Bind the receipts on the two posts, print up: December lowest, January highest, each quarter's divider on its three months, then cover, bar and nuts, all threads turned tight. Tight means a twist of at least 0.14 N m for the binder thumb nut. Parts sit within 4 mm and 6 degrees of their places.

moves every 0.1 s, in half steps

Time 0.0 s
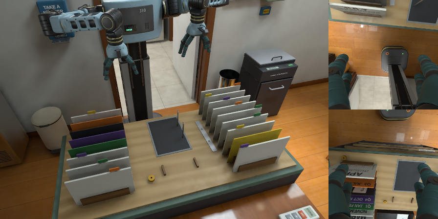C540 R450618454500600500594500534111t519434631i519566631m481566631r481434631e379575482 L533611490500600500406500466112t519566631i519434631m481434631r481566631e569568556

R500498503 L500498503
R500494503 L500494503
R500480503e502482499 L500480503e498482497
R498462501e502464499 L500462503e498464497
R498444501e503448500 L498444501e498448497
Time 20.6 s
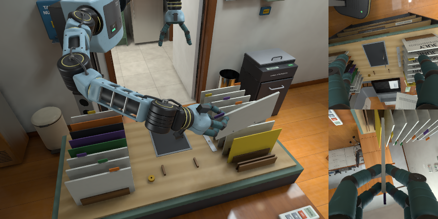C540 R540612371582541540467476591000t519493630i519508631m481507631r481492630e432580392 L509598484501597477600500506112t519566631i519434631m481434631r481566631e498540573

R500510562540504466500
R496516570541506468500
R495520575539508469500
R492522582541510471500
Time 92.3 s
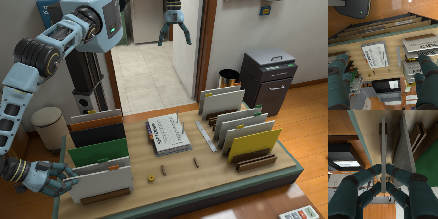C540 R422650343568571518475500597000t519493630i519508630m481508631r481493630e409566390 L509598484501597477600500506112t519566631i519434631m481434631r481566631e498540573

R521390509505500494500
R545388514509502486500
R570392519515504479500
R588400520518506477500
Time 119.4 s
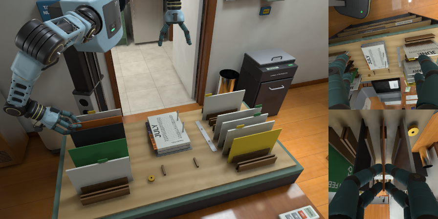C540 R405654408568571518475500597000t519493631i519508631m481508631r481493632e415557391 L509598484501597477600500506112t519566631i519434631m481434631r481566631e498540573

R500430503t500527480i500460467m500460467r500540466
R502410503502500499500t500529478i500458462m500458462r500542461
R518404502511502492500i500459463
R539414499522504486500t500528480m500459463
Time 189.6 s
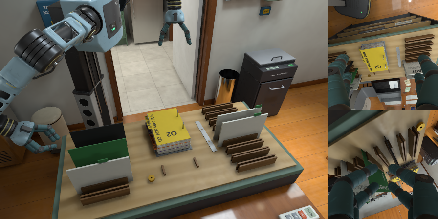C540 R391651384566573518508469595016t519483631i519516631m481517631r481484631e411563391 L509598485501597477600500506112t519566631i519434631m481434631r481566631e498540574

R565498379467466485500
R573490383466468487500
R579484391467470489500
R573480410471474491500
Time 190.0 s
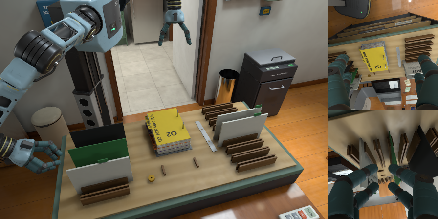C540 R403650361568571519484489598016t519483631i519516631m481517631r481484631e411563391 L509598485501597477600500506112t519566631i519434631m481434631r481566631e498540574

R560480432475480493500
R540482456484486494500
hold
hold
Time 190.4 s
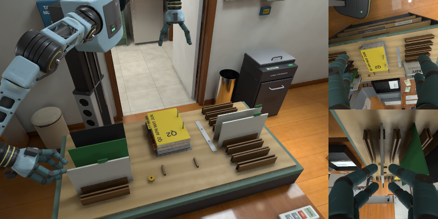C540 R411648352568571519474499597016t519483631i519516631m481517631r481484631e411563391 L509598485501597477600500506112t519566631i519434631m481434631r481566631e498540574

hold
hold
R509510506
R520520508498500501500
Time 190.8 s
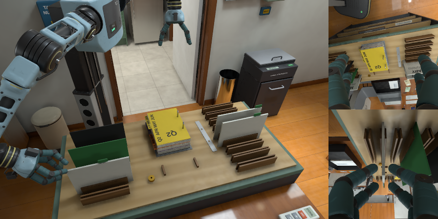C540 R412648352568571518474500597016t519483631i519516631m481517631r481484631e411563391 L509598485501597477600500506112t519566631i519434631m481434631r481566631e498540574

R530530511
R534532510
R530530511
R526524508
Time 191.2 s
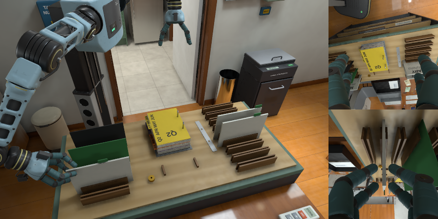C540 R418654353568571518474500597016t519483631i519516631m481517631r481484631e412563391 L509598485501597477600500506112t519566631i519434631m481434631r481566631e498540574

R516514508
R506506505
hold
Rt500505500i500496500m500496500r500505500
hold
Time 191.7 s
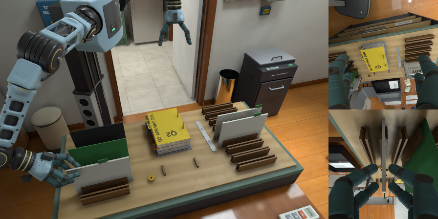C540 R420655354568571518474500597016t519484631i519516631m481516631r481484631e412563390 L509598485501597477600500506112t519566631i519434631m481434631r481566631e498540574

Rm500496500r500505500
Rt500505500i500496500m500496500r500505500
Rt500505500i500496500m500496500r500505500
Rt500505500m500496500r500505500
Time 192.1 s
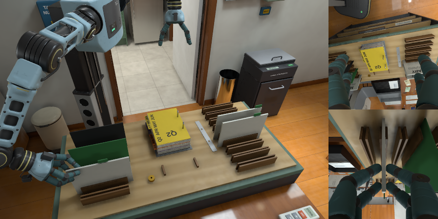C540 R420655354568571518474500597004t519491631i519511631m481511631r481490631e412563390 L509598485501597477600500506112t519566631i519434631m481434631r481566631e498540574

Ri500501500m500498500r500505500
Rt500511495i500483492m500483492r500518491
Rt500522486i500466477m500466477r500533476
Rt500529478i500456463m500456462r500541462
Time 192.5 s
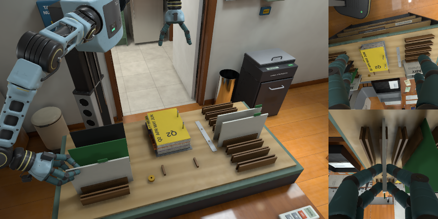C540 R420655354568571518474500597001t519493631i519511631m481510631r481493631e412563390 L509598485501597477600500506112t519566631i519434631m481434631r481566631e498540574

R500494503i500458464
R498480504t500527480m500458463
R498460504
R498430504
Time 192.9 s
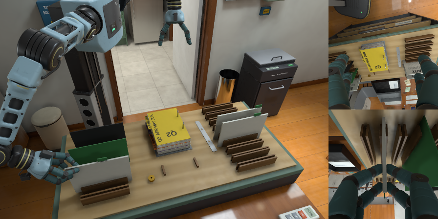C540 R419652354568571518474500597000t519495629i519509630m481509630r481494630e413562391 L509598485501597477600500506112t519566631i519434631m481434631r481566631e498540574

R502406503500502497500
R521394509504508492500
R544394517511514485500
R565404525518520477500
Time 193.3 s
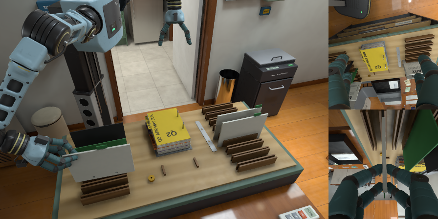C540 R423638354570569516478499597000t519495629i519509630m481509630r481494630e420551393 L509598485501597477600500506112t519566631i519434631m481434631r481566631e498540574

R575416529523522471500
R576432534527524468500
R571444537528524467500t499526482
R566458541529526469500
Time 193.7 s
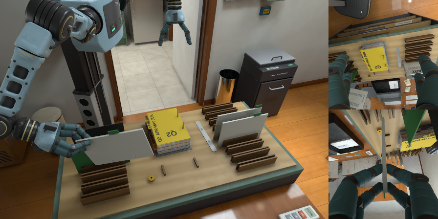C540 R437624360583553514492487599000t519494629i519509630m481509630r481494630e424543396 L509598485501597477600500506112t519566631i519434631m481434631r481566631e498540574

R562466544531524468500
R559474548532524469500
R556480551532524469500
R553488556532522469500
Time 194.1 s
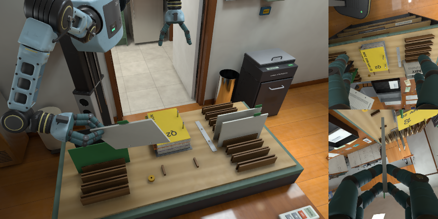C540 R447620367593536509503470595000t518494629i519509630m481509630r481494630e424538398 L509598485501597477600500506112t519566631i519434631m481434631r481566631e498540574

R550494560532522469500
R548498564532522469500
R546502568533522471500
R545508573533520471500
